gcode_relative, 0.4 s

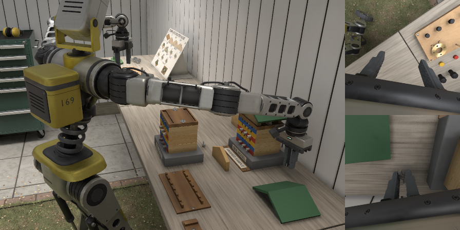R 451 -604 56, 0 0 -100, 28 96 0, 14. L 470 304 232, 0 0 -100, 97 25 0, 74. Base. Camera -539 -956 666, 67 62 -41, 68 -73 1

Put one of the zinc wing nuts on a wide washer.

T1 G91 G1 X-3.9 Y5.7 Z107.0 A0.0 B-0.3 C2.6 S9.5
